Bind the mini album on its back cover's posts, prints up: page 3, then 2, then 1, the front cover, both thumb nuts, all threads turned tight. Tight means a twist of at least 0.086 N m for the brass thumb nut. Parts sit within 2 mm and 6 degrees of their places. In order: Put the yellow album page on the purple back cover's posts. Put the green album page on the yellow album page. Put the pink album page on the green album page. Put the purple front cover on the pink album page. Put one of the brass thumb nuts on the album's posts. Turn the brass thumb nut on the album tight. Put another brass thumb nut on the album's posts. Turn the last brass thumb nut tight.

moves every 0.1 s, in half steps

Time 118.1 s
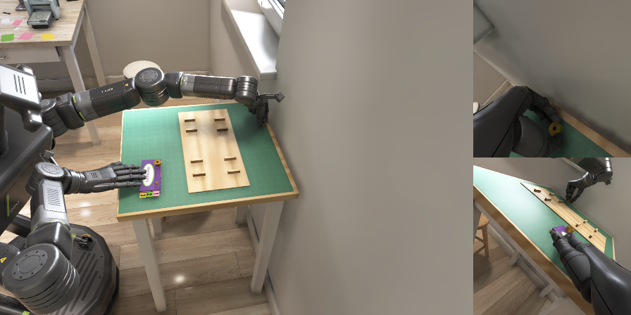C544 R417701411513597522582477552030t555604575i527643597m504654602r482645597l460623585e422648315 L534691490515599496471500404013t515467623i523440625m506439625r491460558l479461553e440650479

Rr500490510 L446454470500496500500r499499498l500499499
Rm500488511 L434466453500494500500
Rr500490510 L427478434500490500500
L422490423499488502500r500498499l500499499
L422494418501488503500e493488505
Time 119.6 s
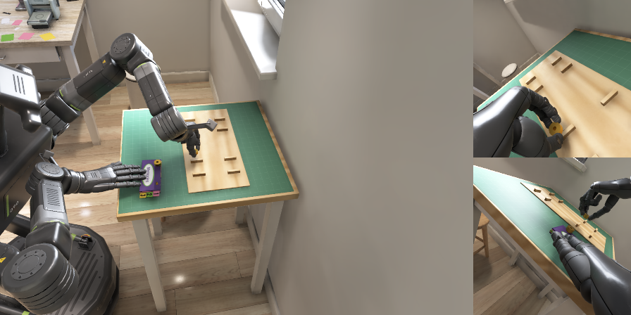C544 R417701411513597522582477552030t555604575i527643597m504654602r483645598l460623585e422648315 L475681435515599502499502400013t515467623i523440625m506439625r490457556l478459551e429622475

L422494418498486504500e494464430
L422494418501488503500e488462428
L425498422501490503500e484462423
L433500428499490502500e468452418
L448508446499492502500e460454425
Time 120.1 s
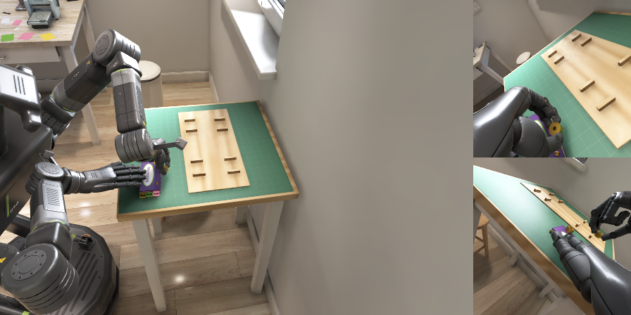C544 R417701411513597522582477553030t555604575i527643597m504653602r482645598l460623585e422648316 L456681415513599504510503401013t515467623i523440625m506439625r490457556l478459551e424611455

L469516467499494502500e467468444
Rr499490509 L485516484e484486468
L495508496e495496487
Rr499491508
hold
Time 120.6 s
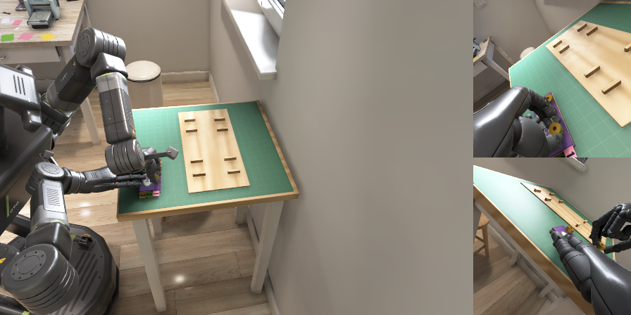C544 R417701411513597522582477553030t555604575i527643597m505653602r482645597l460623585e422648315 L452684411512599504513502401013t515467623i523440625m506439625r490457556l478459551e419606447

Rr499491509
Rr499490509
Rr499490510
hold
Rr499491509
Rr499491510
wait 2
Rm499487512r499492508 L501508503501500498500e499500493
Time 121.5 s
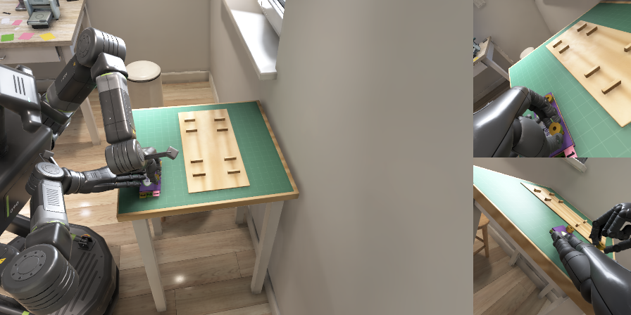C544 R417701411513597522582477553030t555604575i527643597m505653602r482645598l460623585e422648315 L452684411512599504512502401013t515467623i523440625m506439625r490457556l478459551e419606447

L500516504e497498488
L499512502501500498500
Rr499491509
hold
hold
L497502501
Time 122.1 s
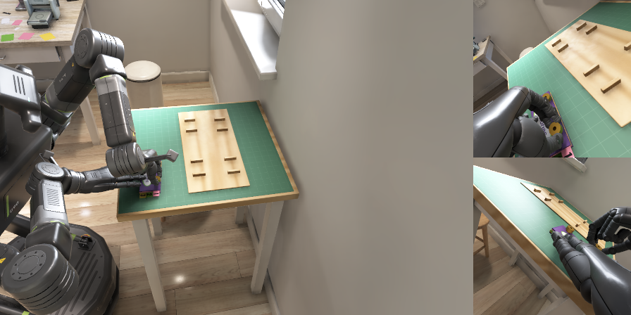C544 R417701411513597522582477553030t555604575i527643597m505653602r482645598l460623585e422648315 L452686411513599504513503401013t515467623i523440625m506439625r490457556l478459551e418605446

L497506501
Rr499491508 L498508499e500500491
L500508500e498500490
Rm498488512 L500504500
Rr499490509
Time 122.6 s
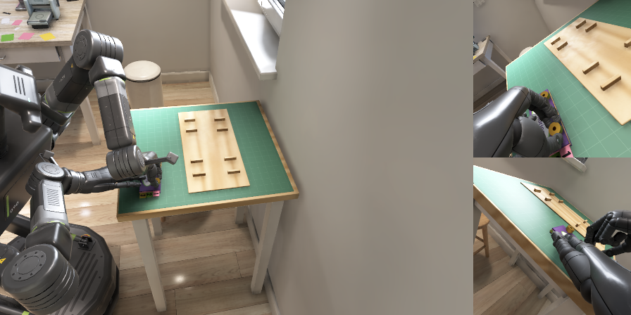C544 R417701411513597522582477553030t555604575i527643597m504654602r482645597l460623585e422648315 L452688411513599504513503401013t515467623i523440625m506439625r490457556l478459551e418605444

hold
Rr499489510
L500500500500502500500t502482494i498511496m500509496
L500500500499504502500t502479493i498512496m500511495
L500500500499508506500t502478492e515512514
Rr499490510 L502500501497516512500e526522528
L502500501498524514500i498513495e531528537
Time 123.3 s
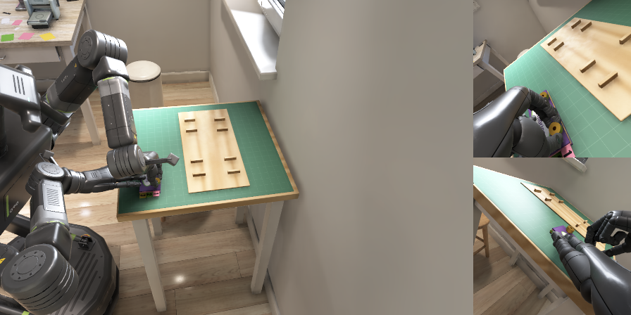C544 R417701411513597522582477553030t555604575i527643597m504653602r482644597l460623585e422648315 L452688411509600503506502400012t515467624i524440625m507439625r490457556l478459551e421607448

Rm499487512r499490511 L501500503498530514500e528528538
L502500501496536513500
Rr499491510 L500500500498546508500
Rm499488511 L498500499499560502500
Rr499492508 L498500499500580500500e504510553
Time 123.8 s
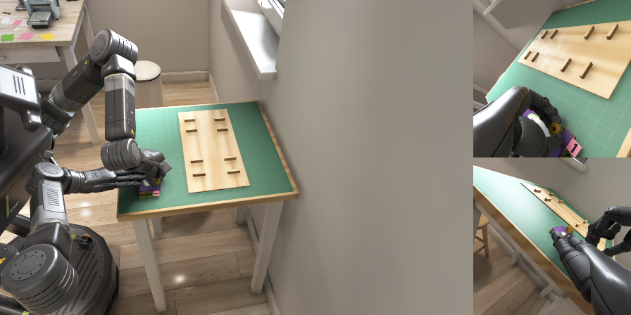C544 R417701411513597522582477553030t555604575i527643597m504653602r482645598l460623585e422648315 L452688411500600500468500405012t514467624i524441625m507439625r490457556l478459551e424611456

Rr499491509 L498500499500598500500t505478492i497511496e508524575
L497502501500608500500e514544596
Rr499492508 L497502501500610500500e517564608
L498500499500610500500e508572613
L498500499500610500500
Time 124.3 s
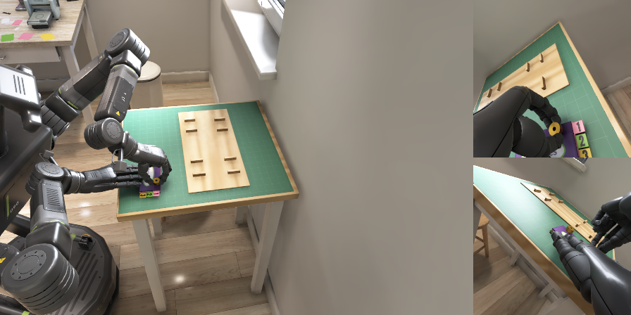C544 R417701411513597522582477553030t555604575i527643597m504653602r482645597l460623585e422648315 L452688411500600500404500471012t515468624i523441625m507440625r490457556l478459551e426623481

Rr500491508 L497502501500610500500
L496502500500610500500e469566602
Rr500491509 L496500500500604500500
Rm500488512r500490509 L497502501500598500500
L498502499498576499500
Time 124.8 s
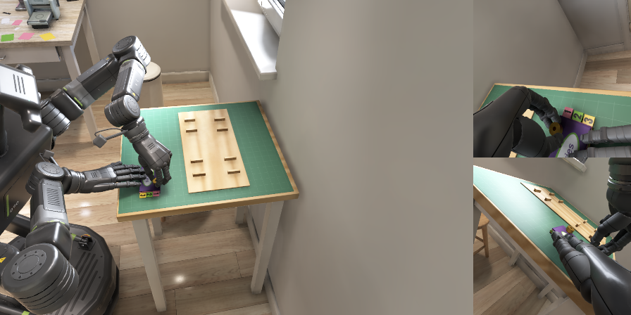C544 R417701411513597522582477552030t555604575i527643597m504653602r482645597l460623585e422648315 L451688411500600500422500562012t515467624i523441625m507439625r490457556l478459551e420639505

L498500499498550499500e491524518
Rm499488512r500490510 L498500499500534500500
L498500499502530501500
L498500499499530502500
L498500499499530502500
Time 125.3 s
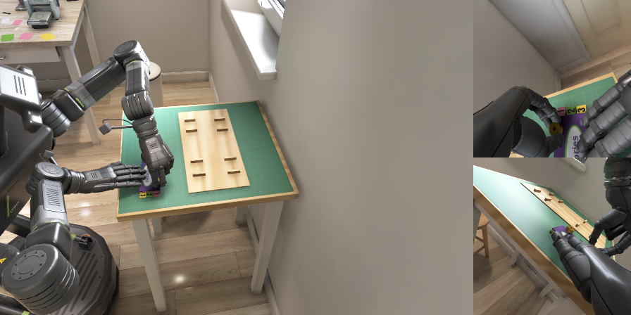C544 R417701411513597522582477552030t555604575i527643597m505653602r483644597l460623585e422648315 L452688411501600499449501586012t516467624i523441625m507440625r490457556l478459551e418644508

L498500499500528500500
L498500499503540499500e516536494
Rr499490510 L497502501503566499500e533566487
L497502501502590501500
L497502501500604500500
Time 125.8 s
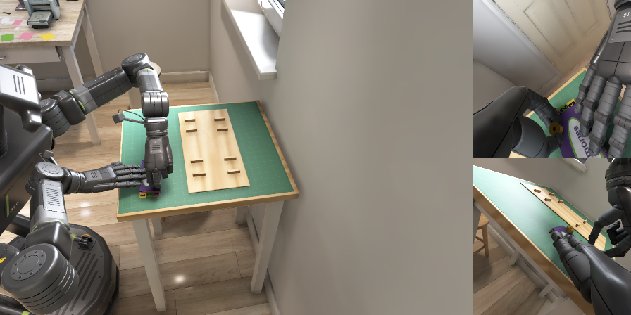C544 R417701411513597522582477552030t555604575i527643597m504653602r482644598l460623585e422648315 L452688411500600500496500600012t515467624i523440625m507439625r490457556l478459551e424655506

Rr499491510 L498502499500602500500
L498502499500580500500
L497502501500554500500
Rr499492509 L497500501502540501500
Rr499491509 L497500501503536499500
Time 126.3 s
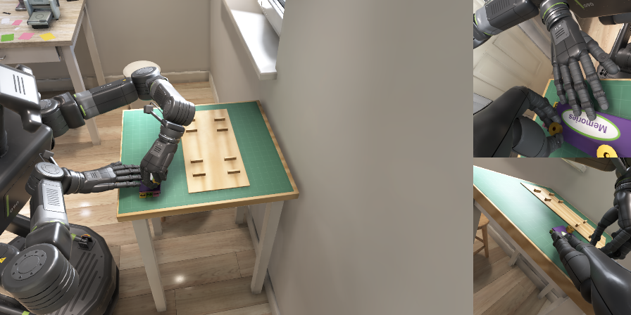C544 R417701411513597522582477552030t555604575i527643597m504653602r482645598l460623585e422648315 L452688411500600499558501582012t515467624i523441625m507439625r490457556l478459551e433659495

Rr499491509 L497502501503536499500e518498471
L497502501503544499500
Rm499488511 L498502499503570499500e530490441
Rr499492508 L500502500503594499500
L500502500503608499500e533484412
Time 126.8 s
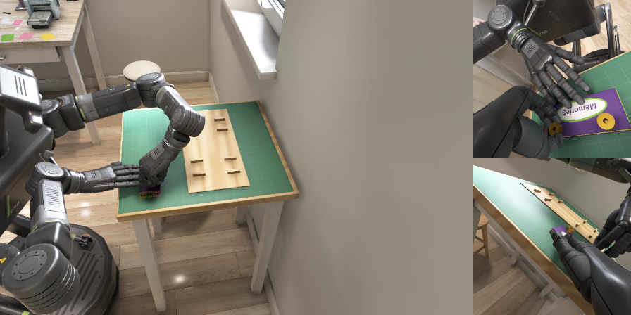C544 R417701411513597522582477552030t555604575i527643597m504653602r482645598l460623585e422648316 L452688411500600499588500548012t515467624i523441625m507440625r490457556l478459551e440658482

L500502500501608498500e521458419
L498502499501608498500e504414427
Rr499491508 L500502500504602497500e486384431
L499500502504586497500e481398442
L499500502503568499500e481430457
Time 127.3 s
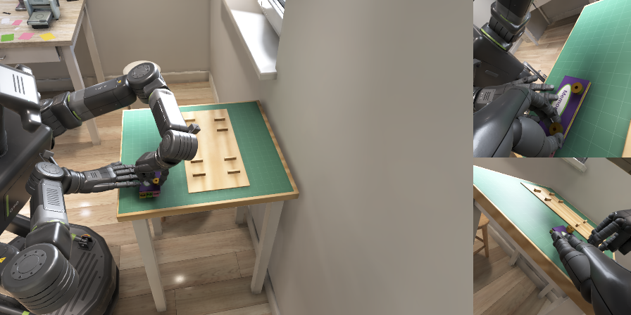C544 R417701411513597522582477553030t555604575i527643597m504653602r482645597l460623585e422648316 L452688411500600499588499452012t516468624i523441625m507440624r490457556l478459551e440638465

Rr500491509 L501502503502540501500t501477491
Rr500490510 Le494484488
Rm499488512 L499500502501502498500
hold
Rr499490510 Lt501481494i499509497m499508497
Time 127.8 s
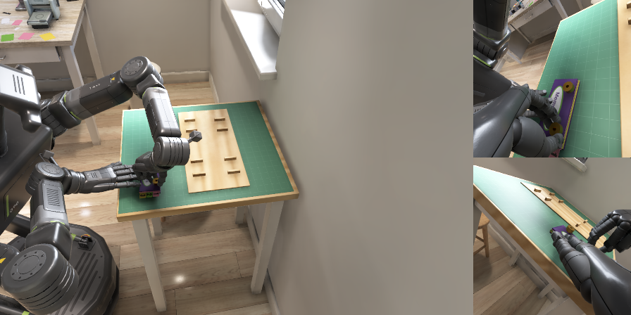C544 R417701411513597522582477553030t555604575i527643597m505654602r483645597l460623585e422648315 L452688411500600500578500437012t515468624i524441625m506440624r490457556l478459551e438633461

Lt500493498i499503499m500503499
Rm499488512 L500500500501496498500t500501500i500499500m500499500
L500498500501490498500t500501500
Rr499490510 L500498500500484500500t500501500i500498500m500498500
L501498503498468499500t500502500i500498500m500498500
Rm499487512 L499498502498450499500t500505500i499494500m500495500r500501501l500500501
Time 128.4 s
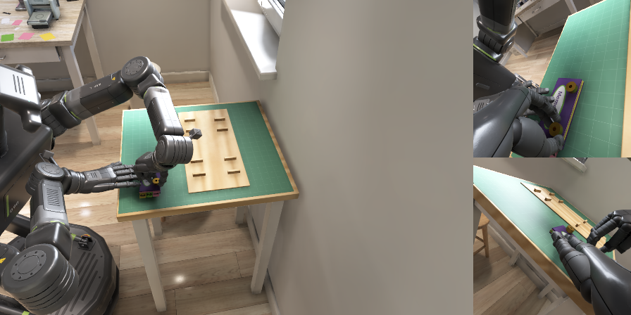C544 R417701411513597522582477553030t555604575i527643597m505654602r482645597l460623585e422648315 L452688411500600500585500447018t515470624i524438625m506437625r490457556l478459551e438633463

L499498502500426500500i500494500m500494500r500502504e492498534
L499498502500406500500t500502500m500496500l500501504
L499498502500396500500r500501506l501503505
L499500502500396500500l501502506e482524584
Rm499488512 L499498502500394500500r500500502l500500503e480538592
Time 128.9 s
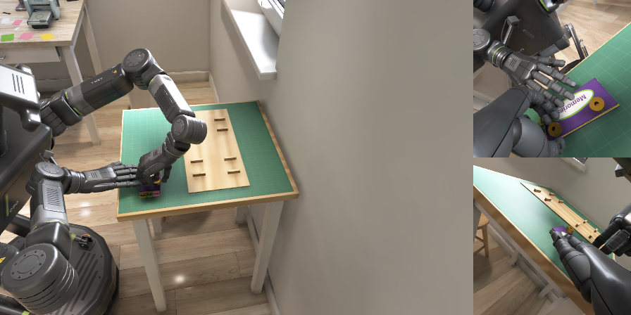C544 R417701411513597522582477553030t555604575i527643597m504653602r482644598l460623585e422648315 L452688412501600500596499527027t515474624i524432625m506432625r490459562l479461556e435635478

L499498502499394502500r500500502l500499503
Rr499491510 L497496501497392501500r500501503l501500502
L497498501498394499500r500500502l501500501
L497498501500394500500r500500502l500500501
Rm499488512r500491509 L498498499500394500500r500500501e445490560
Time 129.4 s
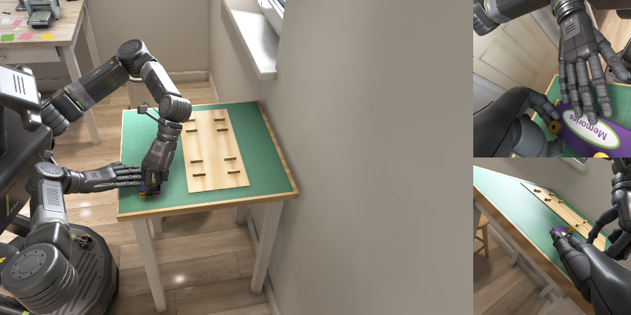C544 R417701411513597522582477552030t555604575i527643597m504653602r482645598l460623585e422648315 L452688412500600500533500594027t515474624i524432625m506432625r490459565l479461559e423638500

Rr500492508 L496498498498400499500
L496498498498408499500
Rm499489511 L497496496500416500500e456440503
L497498496499422502500e469444492
R495516496 L498498499499426502500e485468490
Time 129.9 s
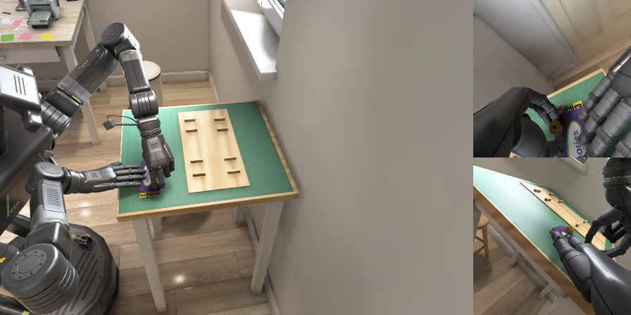C544 R417701411513597522582477552030t555604575i527643597m504653602r482645598l460623585e422648315 L451688412501600500459500591027t515474624i524432625m506432625r490460566l478461560e411627505

Rm499489510 L498500499500424500500e505490489
Rr500491509 L499498497500420500500e523500480
Rm499489511r500491508 L499498497500416500500e538504467
Rr499492508 L499498497500408500500e554506448
Rr499491508 L500498496500398500500e567506426
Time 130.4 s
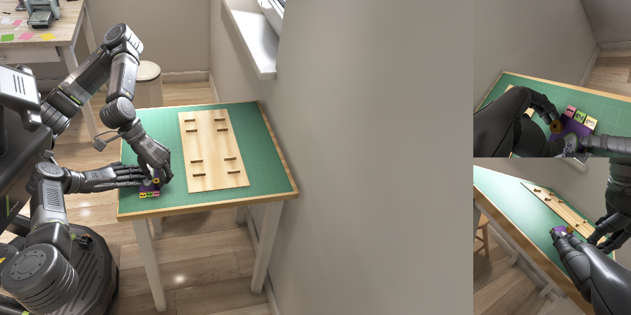C544 R417701411513597522582477553030t555604575i527643597m504654602r483645597l460623585e422648315 L451688412500600500409500542027t515474624i524432625m506432625r490460566l478461560e418627498

L500498496500394500500
R495516497 L499500497500394500500
Rr499490509 L499498497500392500500
Rr500490510 L499498497501392503500e520466394
L499500497501394503500e509468402
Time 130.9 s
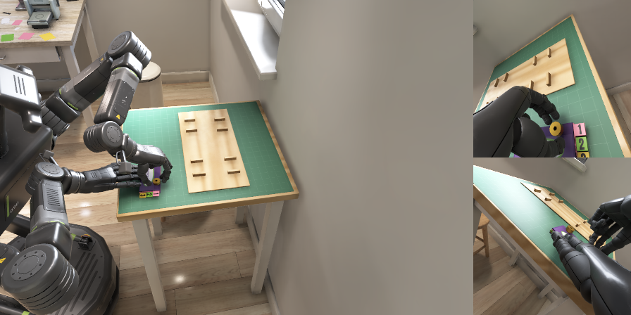C544 R417701411513597522582477553030t555604575i527643597m504654602r482644597l460623585e422648315 L451688411500600499419500442027t515474624i524432625m506432625r490460566l478461560e428620473

L498498499500394500500
Rm499488511 L500498500500394500500e509492431
Rr499490510 L500498500499396502500e498484435
L500498500500414500500
Rr499491509 L500498500500436500500e500498471
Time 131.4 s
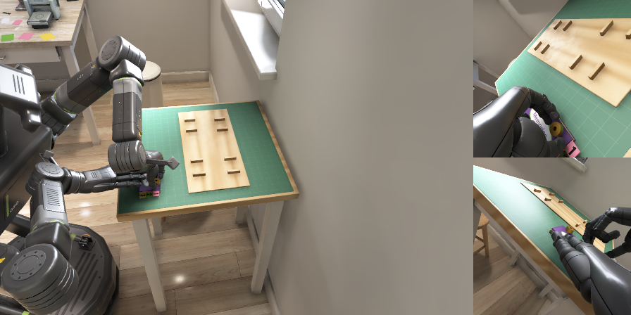C544 R417701411513597522582477553030t555604575i527643597m505653602r483644598l460623585e422648315 L451688411501600500497500400027t515474624i524432625m506432625r490460566l478461560e428616456

L500500500500466500500
Rm498489511r499491509 L500498500500488500500
hold
hold
L498500499500502500500t500498500i500502500m500502500
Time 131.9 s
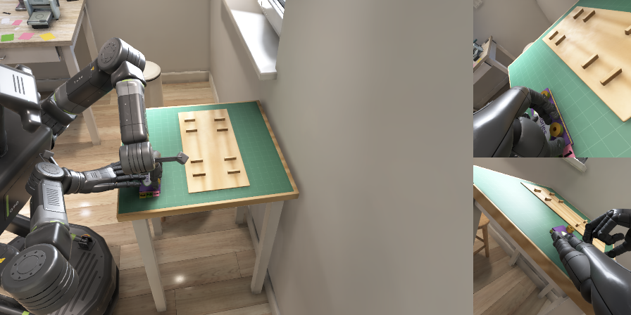C544 R417701411513597522582477553030t555604575i527643597m504654602r482645597l460623585e422648315 L452688411500600500513500401027t515474624i524432625m506432625r490460566l478461560e429616454

L499500497500506500500t500492500i500508500m500508500
L499500497500510500500t500496500i500504500m500503500
L499500497500516500500t501493498i499503499m500503499r500500499l501500499
L499500497500532500500t501486496i499506498m500506498r500500497l501500497
L500498500500552500500t501484495i499507498m500507497
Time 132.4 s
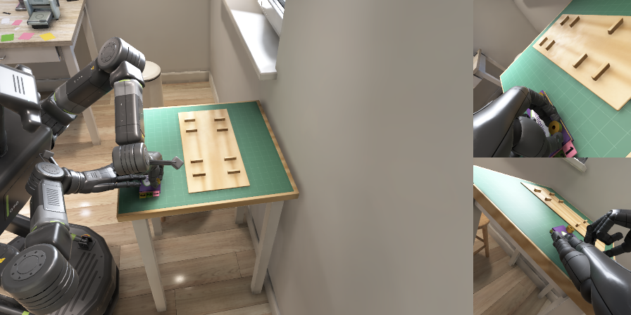C544 R417701411513597522582477553030t555604575i527643597m504654602r482645597l460623585e422648315 L452688411500600500499500400015t516467623i523437625m506437625r490460565l479461559e428616454

L499498502498576499500i499508498m500508497r500500497l501500497e489492532
L499498502498596499500t501485495i499508498m499509497r500500497
Rr499491510 L499498502501604498500t502483494i499508497m499510496r500500497l500500498
L500498500501606498500t502481493i499509497r500500497l500500498
L498498499500604500500t502478492i498510497m500510496r500500497l500500498e501536594
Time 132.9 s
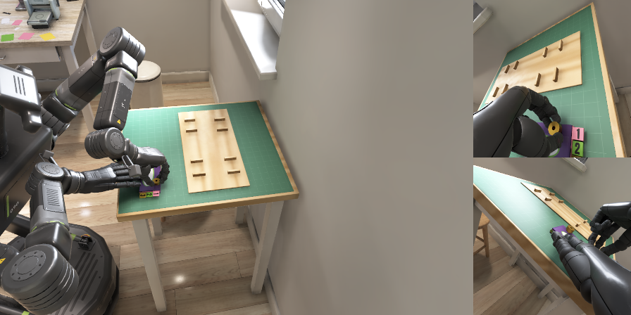C544 R417701411513597522582477553030t555604575i527643597m504654602r482645597l460623585e422648315 L451688411500600500425500434012t515466624i524439624m505438624r490460560l479461555e426616469

Rr499492508 L498500499500604500500t503478491l500499498e507562605
Rm499488512r499492509 L499500502500604500500t503478491m500511495r500499498l500499498e500576611
Rr499492508 L501498503501606498500i498511496l500499498
L502498501501606498500
Rr499492509 L500500500500604500500m500510496r499499499l500499499e467560586
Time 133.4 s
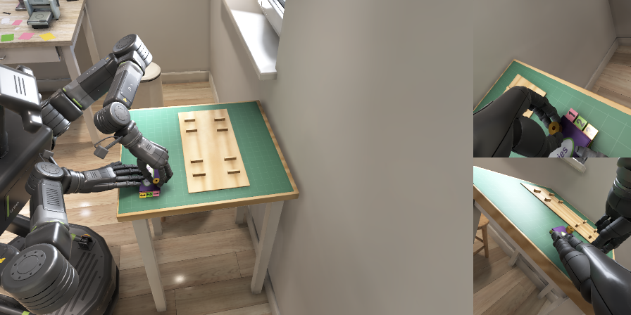C544 R417701411513597522582476552029t555604575i527643597m504653603r482644599l460623585e422648315 L451689411500600500406500533012t515466624i523439625m505439624r491459557l478459552e424633496

L502500501500600500500
Rm499489510 L502498501498596499500
Rr499493507 L503500499500592500500t502477491r500499499
Rm499490510 L503500499500588500500
Rr499493506 L501498498500590500500e524562496
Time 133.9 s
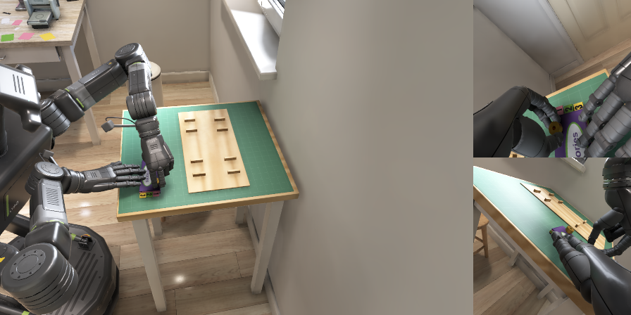C544 R417701411514597522582476552029t555604575i527643597m504653603r482644599l460623585e422648315 L451688412501600500463500593012t516466624i523439625m505439624r490458556l478459551e419646508

Rr499493506 L501498498499594502500
Rr499493505 L503500499501600503500
Rm499490509r499494504 L502500496502606501500t500478491r500499500
Rr499495504 L502500496500608500500
Rr500494505 L500500496501608503500e554510424
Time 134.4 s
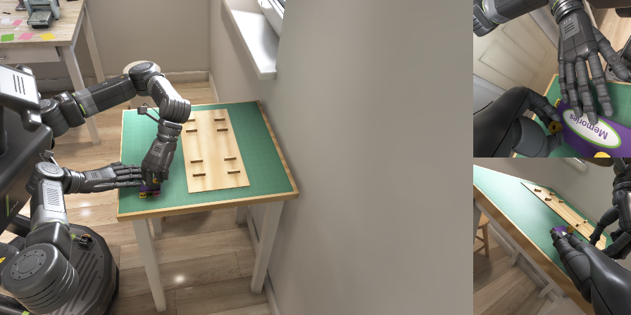C544 R417702411513597522582477553030t555604575i527643597m504654601r482645596l460623585e422648315 L452689412501600499551500586012t517465623i523438625m505439624r490457556l478459551e430657499

Rr500495504 L500500496501608503500
Rr500495504 L500498496502608501500e549492408
R495516497r499497503 L498500495502606501500
Rm499488512r500494507 L498500495503608499500t499479492e533482407
Rr500493508 L497500496503610499500e521456415
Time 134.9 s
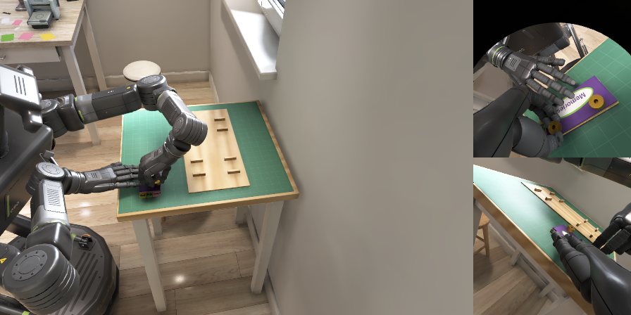C544 R417702411513597522582477553030t555604575i527643597m504655600r482646595l460623585e422648315 L452689411501600498599500517012t516465623i523438625m505438625r490457556l478459551e441656477

L497498496504608500500e503412419
R495516497m499488513r500493508 L497498496504600500500e486388427
Rm499487513 L497498496503584499500e480404439
Rm499487513r499493509 L497498496502560501500e485442453
Rm499486514r499492509 L496498498502532501500
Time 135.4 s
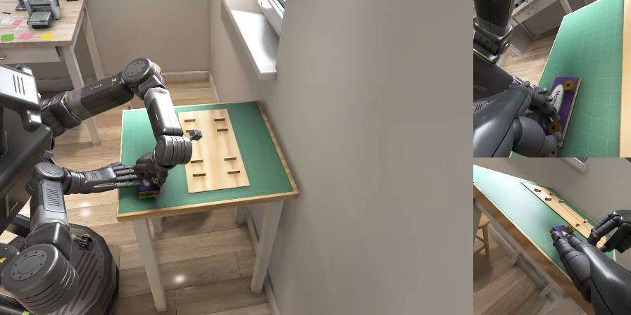C544 R417702411513597522582477553030t555604575i527643597m504654601r482646596l460623585e422648316 L452689411500600499581499441012t515465623i523439625m505438625r490457556l478459551e439635462

hold
L498498499
Rr499492509
Rm499486513 Lt500486495i499507498m500507497
L498498499503498499500t500497499i500502499m500502499
R495518497r499492508 L498498499500494500500t500501500i500499500m500499500
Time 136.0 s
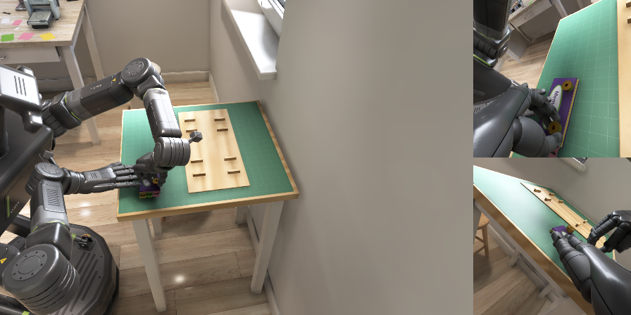C544 R417702411513597522582477552030t555604575i527643597m504654602r482646597l460623585e422649316 L452689411500600500578500437013t514466624i524438625m505438625r490457556l478459551e439634461

Rm499486513r499493507 L498496499500490500500t500501500i500499500m500499500
L498496499500482500500t500502500i499498500m500498500e499498502
R495516497r499491509 L498498499500464500500t500502500i499498500m500498500
Rm499486514 L497498501500442500500t500504500i500496500m500497500e494498526
L499500502500420500500t500503500i500497500m500498500
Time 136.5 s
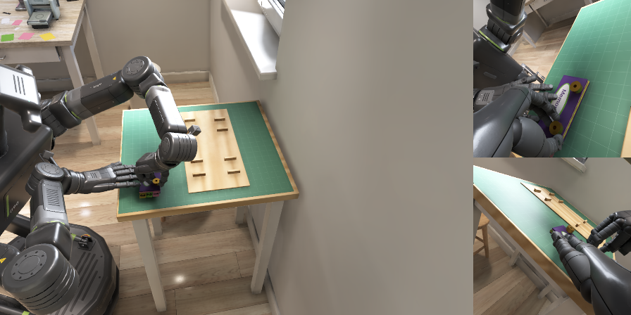C544 R417702411513597522582477553030t555604575i527643597m504654602r482645597l460623585e422648316 L452688411500600500589500455019t514469624i523435625m505435625r490457556l478459551e438634464

L501496503500404500500t500503500i500498500r500501502l500501501e486500557
L499500502497396501500t500502500r500502503
Rm499487513 L499498502498394499500t501502500m501499500r500503504l501502505e484530588
L499496502500394500500r500501506l501501504e482548598
Rm499487512 L496498503499394502500
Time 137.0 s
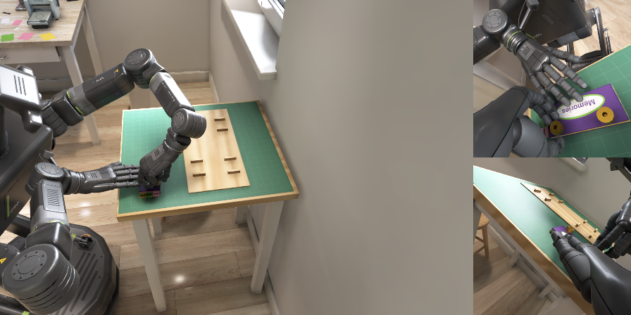C544 R417701411513597522582477553030t555604575i527643597m504654602r482645597l460623585e422648315 L452688411501600500587499550026t515473624i523432625m506433625r490460561l479461555e434638484

Rm499488512 L497500501499394502500r500500504l500500502e453504584
Rm499488512 L498496499498394499500
Rm499487512 L497498501498396499500r500500502l500500502
Rm499488511 L497500501500396500500
Rr500491509 L498498499500404500500l500500502
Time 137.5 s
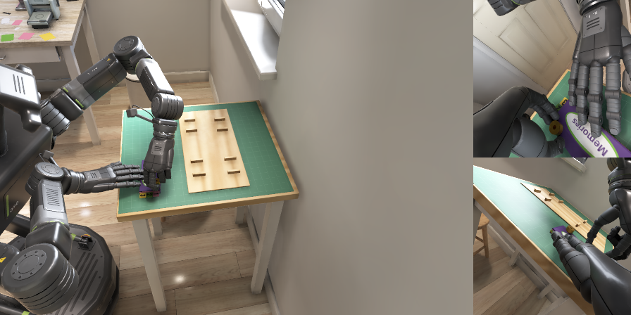C544 R417702411513597522582477552030t555604575i527643597m504654602r482645597l460623585e422648315 L452689412500600500509500600026t515473624i523432625m506432625r490460566l478461558e420636503

Rm499487512 L497496496498408499500
L496496498498416499500
L496496498499422502500e472454493
L497498496499426502500e493474488
L497500496500422500500e510492483
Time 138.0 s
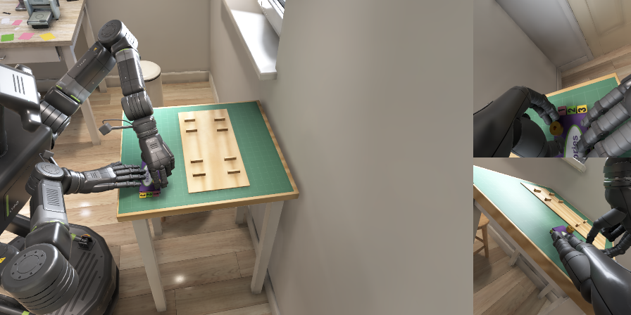C544 R417701411513597522582477552030t555604575i527643597m504653602r482645597l460623585e422648315 L451688411500600500439500579026t515473624i523432625m506432625r490459566l478461559e411626504

Rm499487512 L499498497500420500500e526500475
L501498498500414500500e542506463
L499498497500406500500e559510442
L499500497500396500500e565502420
Rm500487513 L500500496500394500500
